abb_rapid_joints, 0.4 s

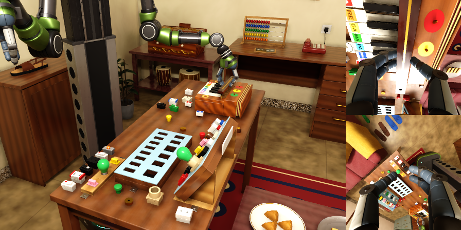R joints 47 21 124 24 -109 159, 423 -520 1270, -1 0 -100, -99 17 1, 24, tips 0 -21 145, 12 20 147, -12 20 147. L joints 38 -2 91 13 -52 161, 436 473 934, 0 -2 -100, 92 40 0, 25, tips 0 22 145, 12 -20 146, -12 -20 146. Torso joints 832. Base. Camera 1355 -752 1511, -66 60 -45, 67 74 0
T_ROB_R: MoveAbsJ [46.5,20.6,124.2,23.8,-109.5,158.6], vmax, fine, tool0;
T_ROB_R: g_MoveTo 23.8;
T_ROB_R: Set_thumb [0.0,-21.0,145.4];
T_ROB_R: Set_index [11.5,19.9,146.8];
T_ROB_R: Set_middle [-11.5,19.9,146.8];
T_ROB_L: MoveAbsJ [38.5,-1.8,91.5,13.3,-51.7,160.7], vmax, fine, tool0;
T_ROB_L: g_MoveTo 24.9;
T_ROB_L: Set_thumb [0.0,22.2,145.2];
T_ROB_L: Set_index [11.5,-19.9,146.3];
T_ROB_L: Set_middle [-11.5,-19.8,145.7];
Set_torso [832.0];
Set_base [0.0,0.0,0.0];

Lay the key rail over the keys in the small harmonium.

T_ROB_R: g_MoveTo 24.4;
T_ROB_R: Set_thumb [0.0,-21.3,145.5];
T_ROB_R: Set_index [11.5,20.2,146.9];
T_ROB_R: Set_middle [-11.5,20.2,146.9];
T_ROB_L: MoveAbsJ [38.5,-1.7,90.1,13.4,-50.5,160.3], vmax, fine, tool0;
T_ROB_L: g_MoveTo 10.3;
T_ROB_L: Set_thumb [0.0,10.4,141.7];
T_ROB_L: Set_index [11.5,-10.2,142.8];
T_ROB_L: Set_middle [-11.5,-9.1,142.5];
